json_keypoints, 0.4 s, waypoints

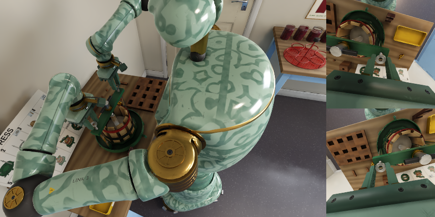R 416 -98 1085, 0 0 -100, -2 100 0, 27. L 414 116 1083, 0 0 -100, -1 100 0, 27. Base. Camera 15 359 1628, 22 -56 -80, -96 -29 -6
{"right": {"points": [416.2, -97.9, 1205.0, 416.8, -121.7, 1085.1, 416.1, -75.0, 1084.9]}, "left": {"points": [413.3, 115.5, 1203.2, 413.2, 139.0, 1083.2, 413.8, 92.1, 1083.2]}, "base": [0.0, 0.0, 0.000]}

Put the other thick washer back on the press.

{"right": {"points": [417.2, -97.9, 1195.4, 417.8, -116.4, 1075.5, 417.2, -80.4, 1075.3]}, "left": {"points": [413.1, 115.8, 1193.6, 413.1, 133.8, 1073.6, 413.5, 97.8, 1073.6]}, "base": [0.1, 0.0, 0.000]}
